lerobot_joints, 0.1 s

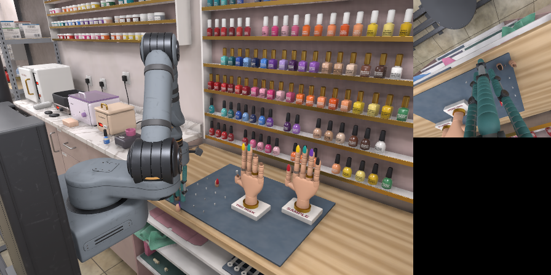R joints 56 -100 32 130 -7 21 -158, 359 67 61, 1 0 -100, -30 95 0, 31. Torso joints 762. Base. Camera -187 -622 620, 67 65 -36, 69 -72 -2
{"j1.pos": 56.2, "j2.pos": -99.7, "j3.pos": 31.5, "j4.pos": 129.7, "j5.pos": -6.6, "j6.pos": 21.4, "j7.pos": -158.3, "grip.pos": 24, "t1.pos": 762.4, "forward.pos": 0.0, "left.pos": 0.0, "turn_left.pos": 0.0}

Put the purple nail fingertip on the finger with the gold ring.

{"j1.pos": 56.6, "j2.pos": -99.9, "j3.pos": 34.7, "j4.pos": 129.4, "j5.pos": -5.8, "j6.pos": 18.2, "j7.pos": -157.4, "grip.pos": 24, "t1.pos": 762.3, "forward.pos": 0.0, "left.pos": 0.2, "turn_left.pos": 0.0}
